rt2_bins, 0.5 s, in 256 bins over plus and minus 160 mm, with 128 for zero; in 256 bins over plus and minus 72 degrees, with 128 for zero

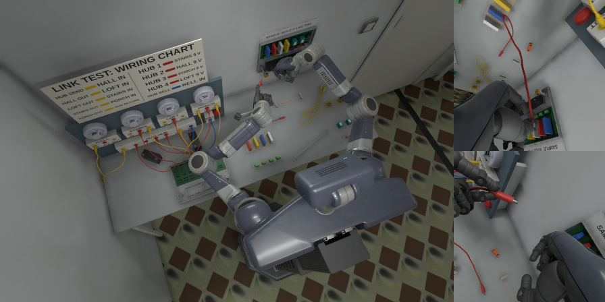R 641 -186 340, -12 -6 -99, 81 57 -14, 13, tips 18 27 107, 17 67 108, 6 44 74, -10 41 66, -21 39 60. L 615 -43 379, 96 -29 -2, 9 24 97, 0, tips 15 -39 124, 16 -55 126, 7 -45 64, -10 -42 57, -22 -41 52. Base. Camera -17 310 1474, 34 -10 -93, -35 -94 -3

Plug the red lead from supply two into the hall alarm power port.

0 113 110 34 130 121 97 219 128 128 128 128 128 128 128 128 128 128 128 128 128 128 128 128 151 123 127 127 131 255 128 128 128 128 128 128 128 128 128 128 128 128 128 128 128 128 128 128
